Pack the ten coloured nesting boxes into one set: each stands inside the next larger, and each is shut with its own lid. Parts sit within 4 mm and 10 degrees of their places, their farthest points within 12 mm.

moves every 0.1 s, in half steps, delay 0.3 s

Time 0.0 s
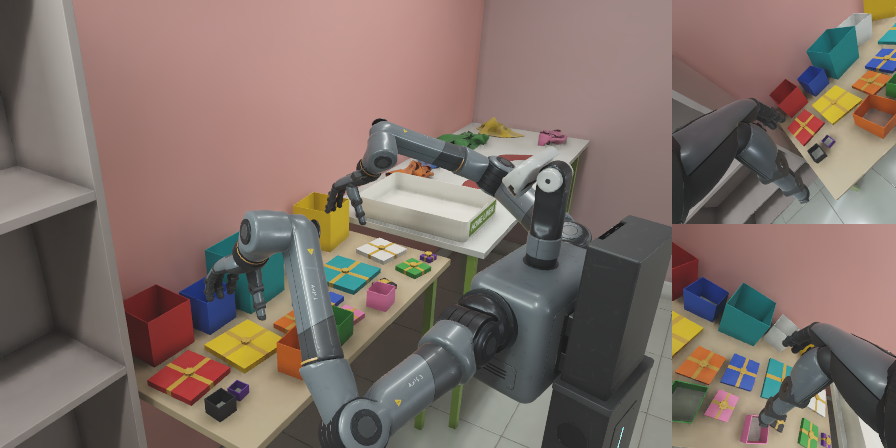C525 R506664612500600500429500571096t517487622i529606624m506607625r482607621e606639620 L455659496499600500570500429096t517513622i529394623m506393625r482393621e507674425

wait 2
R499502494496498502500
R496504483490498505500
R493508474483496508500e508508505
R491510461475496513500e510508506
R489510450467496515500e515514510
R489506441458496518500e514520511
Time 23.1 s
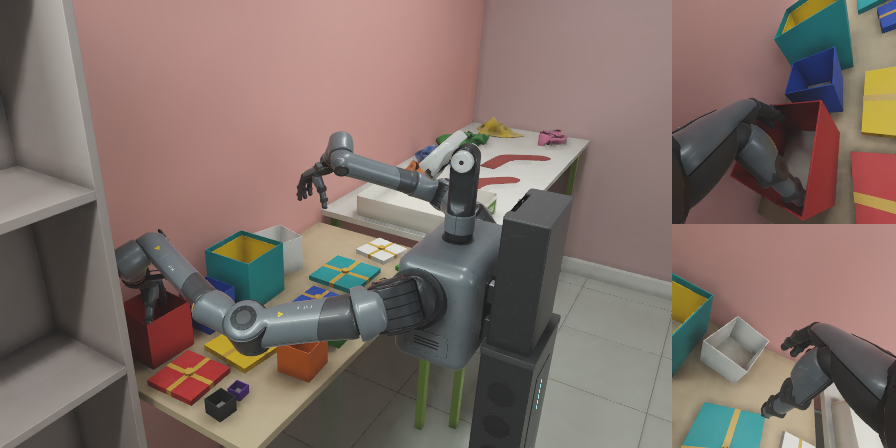C525 R482681679501600500430501571086t517495624i528597625m506598625r483598621e583669660 L385711566500600496508496400096t515519619i529394623m506391624r482392619e457675496

Lt500510494i501493497m500493497r499493497
Lt500509495m500493497
Lt500510494m500493497r499493497
Li501493497m500493497
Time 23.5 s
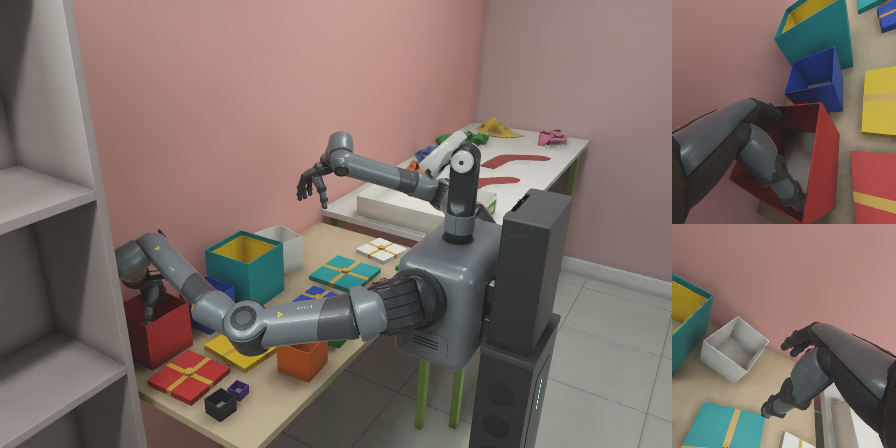C525 R481681679501600500430501571086t517495624i528597625m506598625r483598621e583669660 L385711566501600496508496400096t514521618i529390621m506382621r482388618e457675496

Lm500493497r499493497
hold
hold
L502496501
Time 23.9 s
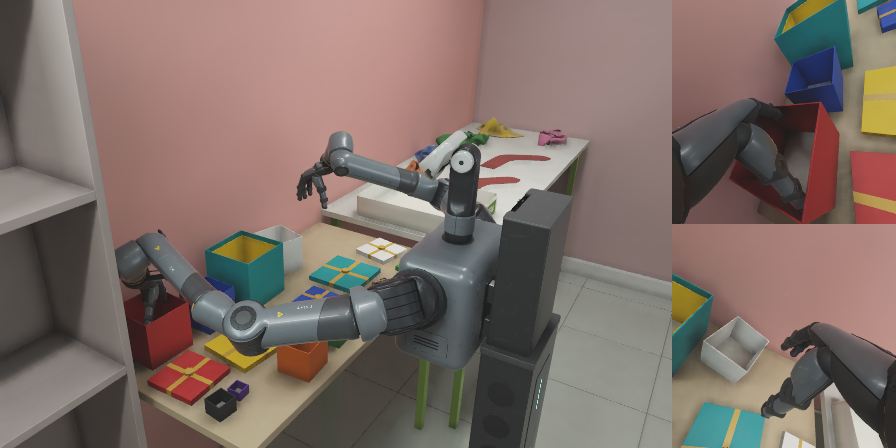C525 R481681679501600500430501571086t517495624i528597625m506598625r483598621e583669660 L385711566501600496508496400096t514520618i530389621m506373617r481387618e457675496

hold
hold
hold
L500492500
L500484500
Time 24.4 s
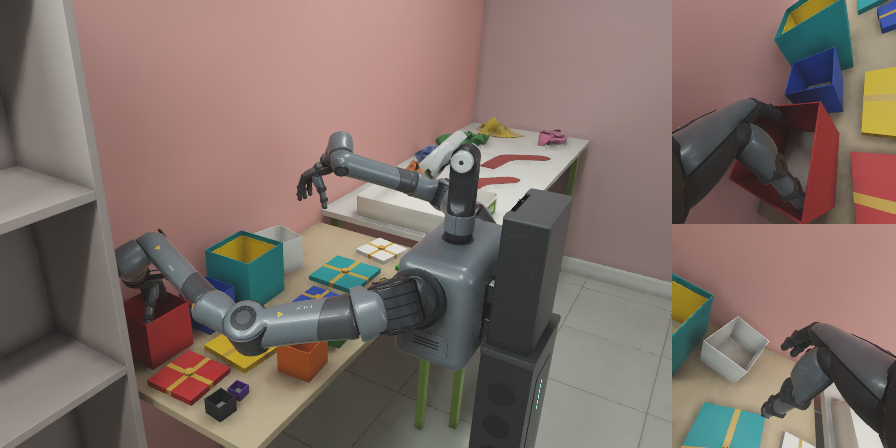C525 R481681679501600500430501571086t517495624i528597625m506598625r483598621e583669660 L386710566501600496508496400096t514520619i530389621m506370616r481386618e457675496

L500474500
L501468498
L501476498
hold
hold
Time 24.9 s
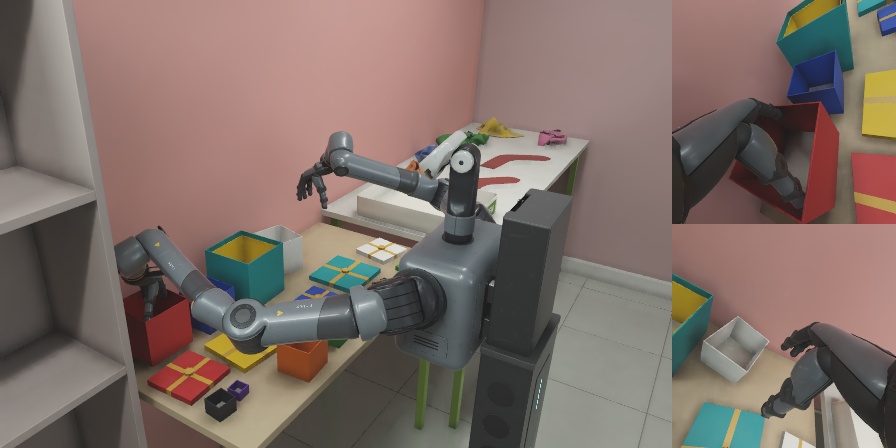C525 R481681679501600500430501571086t517495624i528597625m506598625r483598621e583669660 L385708566500600496508496400096t514520619i530389621m506370616r481386618e457674496

hold
hold
L502478501
L504454505
L509426515
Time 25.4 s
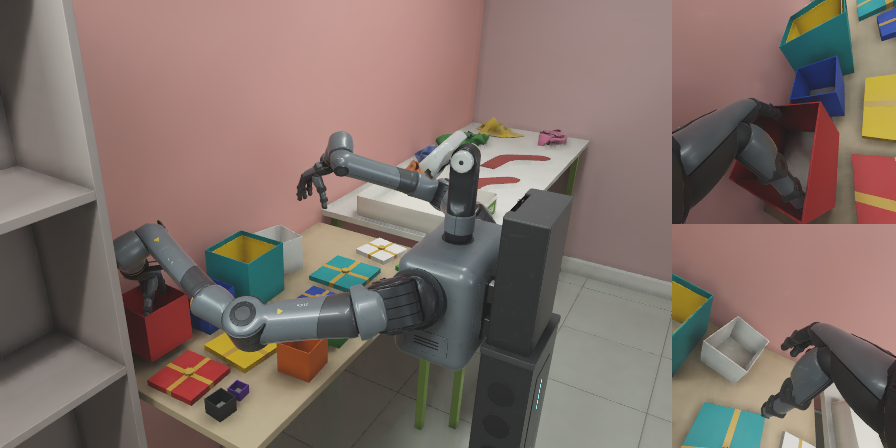C525 R481681679501600500430501571086t517495624i528597625m506598625r483598621e583669660 L385705566501600496508496400096t514520619i530389621m506370616r481386618e457673496

L519412526
L531408541500498500500e496458514
L540414553
L545424564500498500500
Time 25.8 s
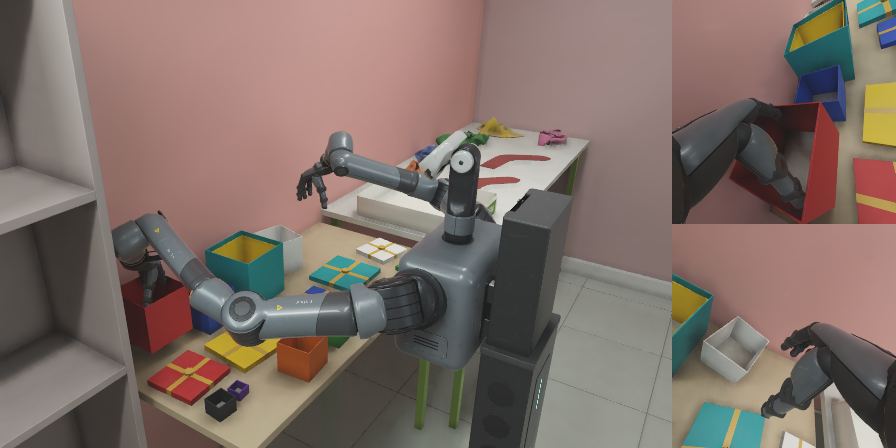C525 R481681679501600500430501571086t517495624i528597625m506598625r483598621e583669660 L386696567501600496508496400096t514520619i530389621m506370616r481386618e456669497

L552434572
L557446578500498500500
L558452581
L560458582502498501500
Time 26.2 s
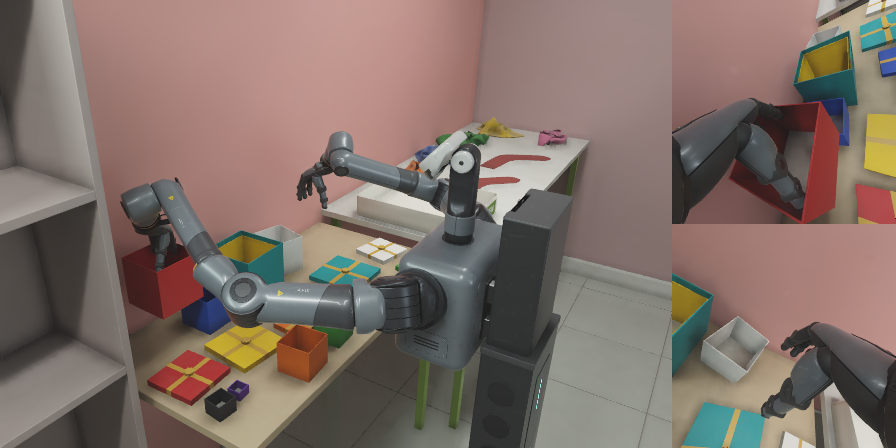C525 R481681679501600500430501571086t517495624i528597625m506598625r483598621e583669660 L394678578500600495509495401096t514520619i530389621m506370616r481386618e456661502

L562464586502498501500
L564470587500498500500
L564474587500498500500
L564478587
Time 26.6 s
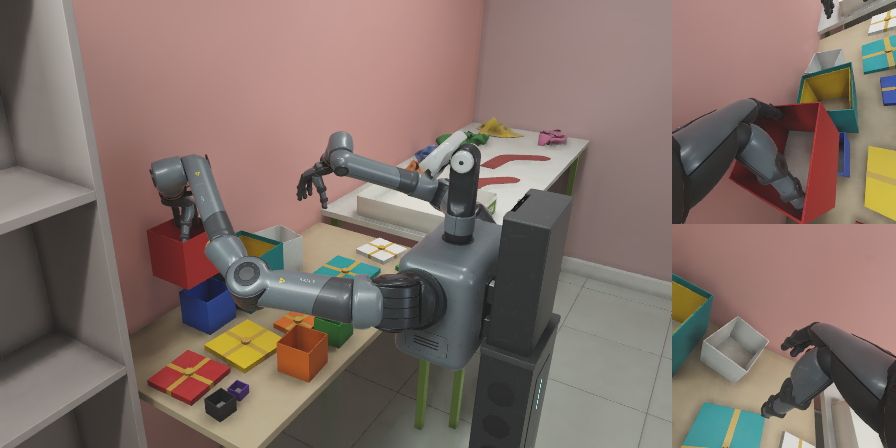C525 R481681679501600500430501571086t517495624i528597625m506598625r483598621e583669660 L407668595500600495510495401096t514520619i530389621m506370616r481386618e457657511

L564484587502498501500e522476556
L564492587
L560504582500498500500
L550524571
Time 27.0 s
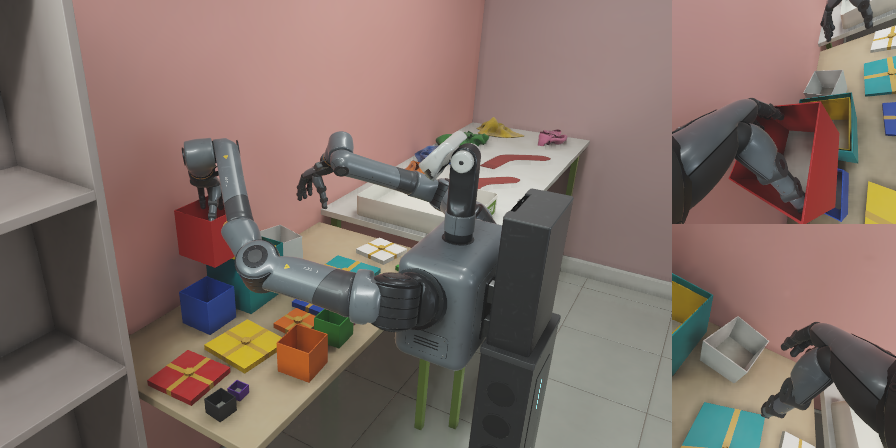C525 R482681679501600500430501571086t517495624i528597625m506598625r483598621e583669660 L421662613501600495512495401096t514520619i530389621m506370616r481386618e461654523

L536538551
L520542529
L508536510
L503520502
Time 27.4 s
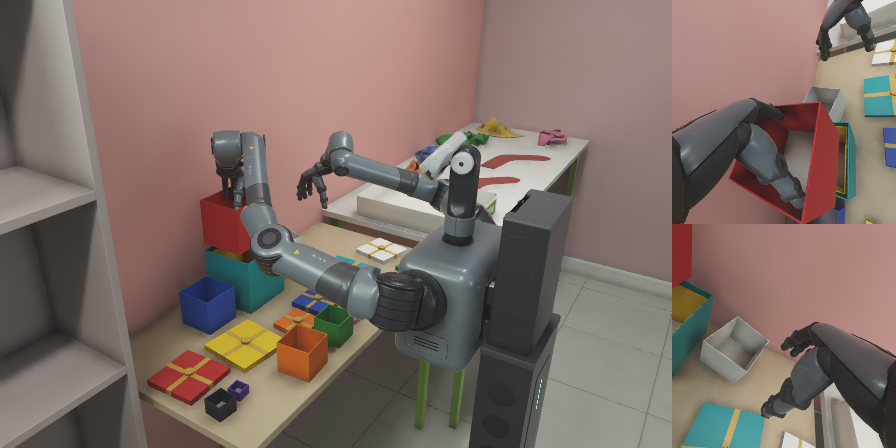C525 R482681679501600500430501571086t517495624i528597625m506598625r483598621e582669660 L434664631501600495513494401096t514520619i530389621m506370616r481386618e467651534

hold
hold
L501500498
L499504497
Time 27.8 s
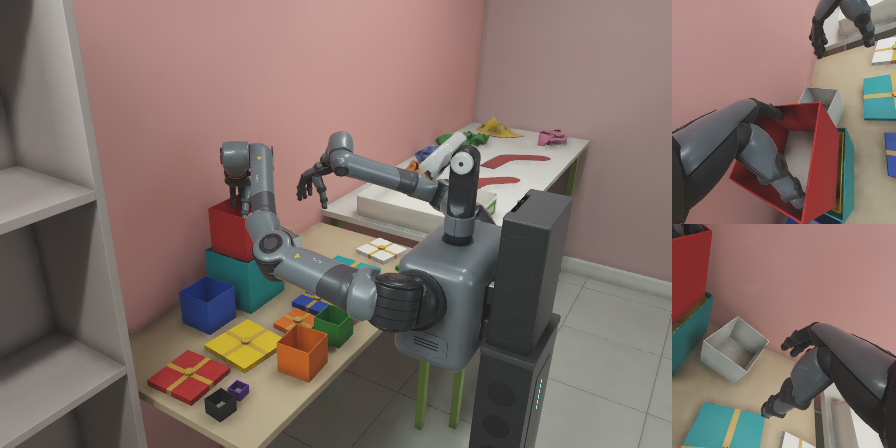C525 R481681679501600500430501571086t517495624i528597625m506598625r483598621e582669660 L436671635501600495513495401096t514520619i530389621m506370616r481386618e467655536

L498512499
L500520500
L502536501
L500552500
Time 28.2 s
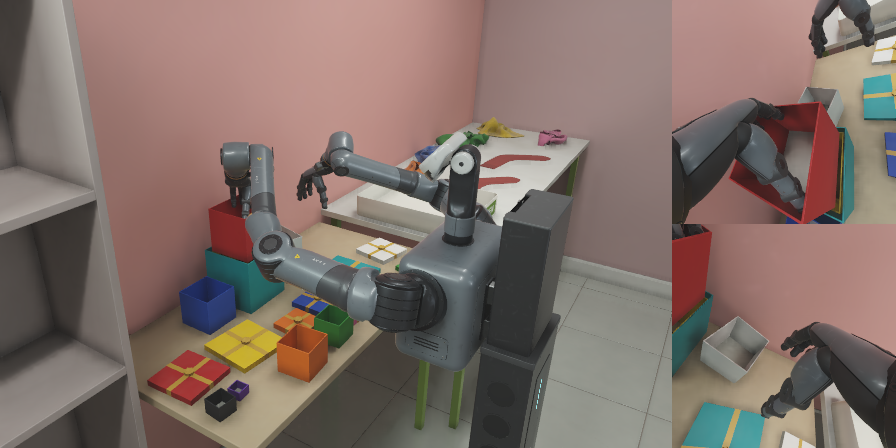C525 R481681679501600500430501571086t517495624i528597625m506598625r483598621e582669660 L436672634501600495513495401096t514520619i530389621m506370616r481386618e467656535

L499576497
L499592497
L500600500e497550479
L502598501
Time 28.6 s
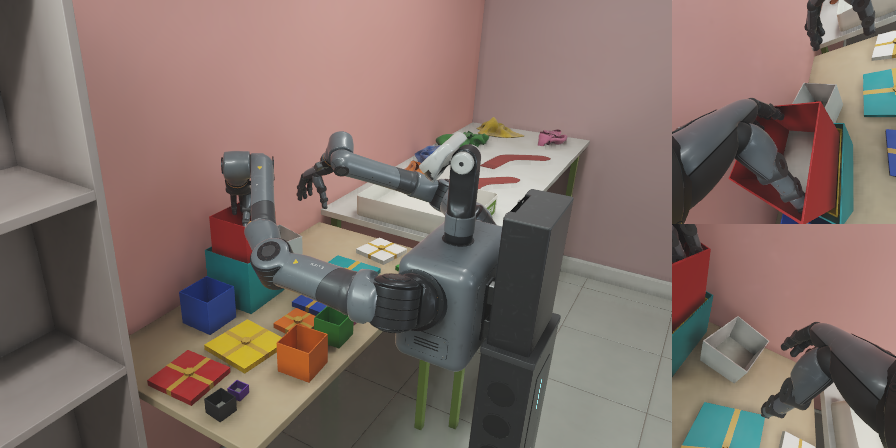C525 R482681679501600500430501571086t517495624i528597625m506598625r483598621e582669660 L436679635501600495513495401096t514520619i530389621m506370616r481386618e466661534

L501578498
L501556498
L500534500
L501522498
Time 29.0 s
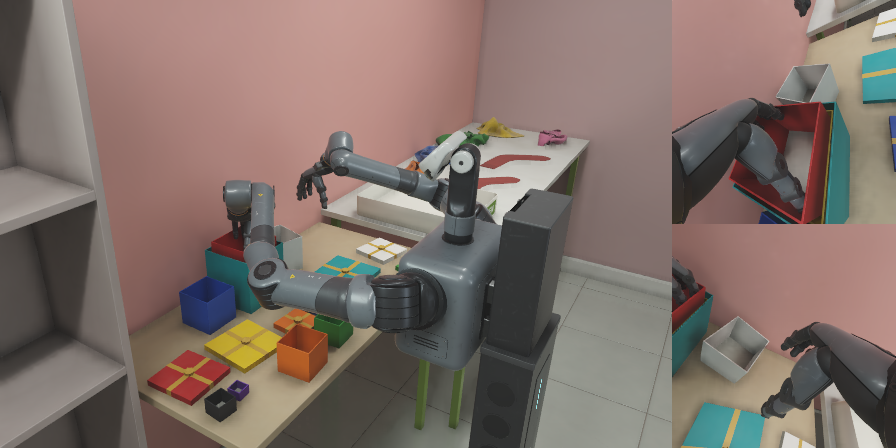C525 R481681679501600500430501571086t517495624i528597625m506598625r483598621e583669660 L436700635501600495513495401096t514520619i530389621m506370616r481386618e465671530

L500510500
hold
L502498501
hold
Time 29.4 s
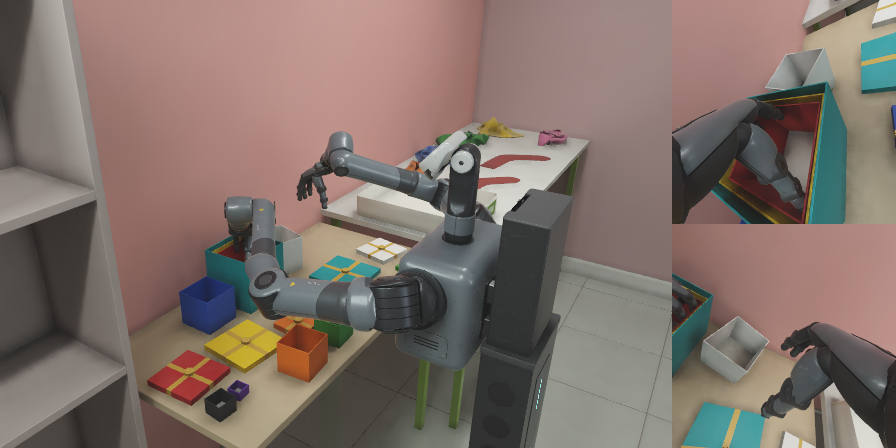C525 R481681679501600500430501571086t517495624i528597625m506598625r483598621e583669660 L436709635501600495513495401096t514520619i530389621m506370616r481386618e466676529

hold
hold
L498496499
L498494499
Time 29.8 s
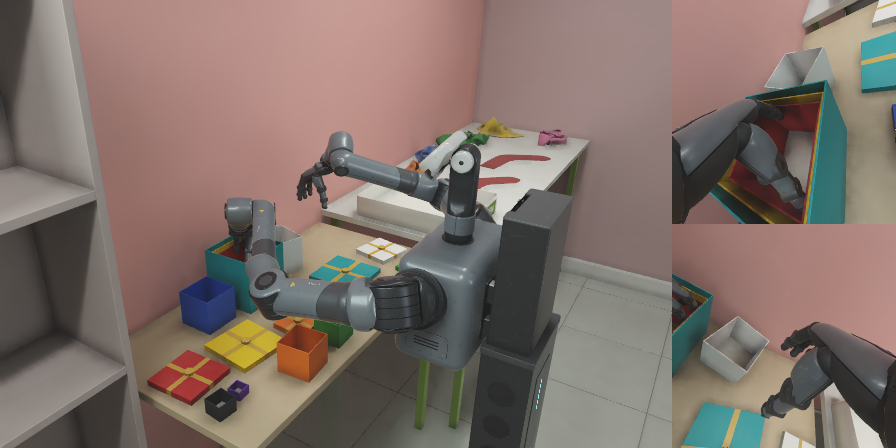C525 R482681679501600500430501571086t517495624i528597625m506598625r483598621e583669660 L436710635501600495513495401096t514520619i530389621m506370616r481386618e466676529

L498496499
L500500500
hold
hold
hold
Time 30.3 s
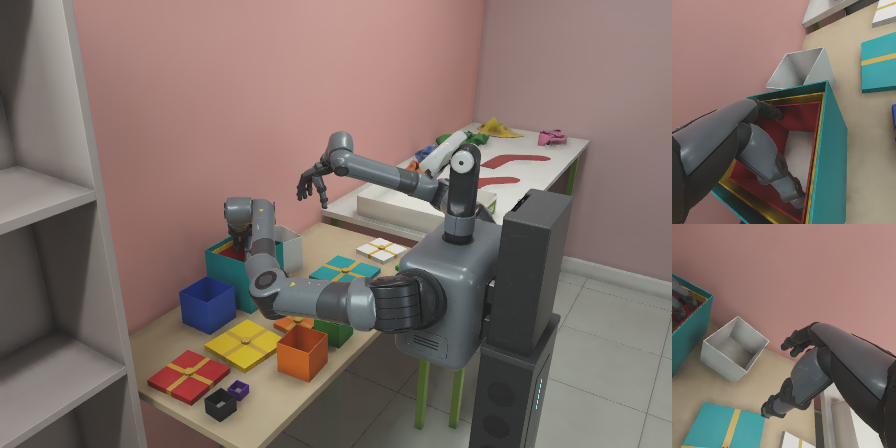C525 R482681679501600500430501571086t517495624i528597625m506598625r483598621e583669660 L436709635501600495513495401096t514520619i530389621m506370616r481386618e466676530

hold
L501500498
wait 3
Lt503488505i499512504m500528509r501513503
hold
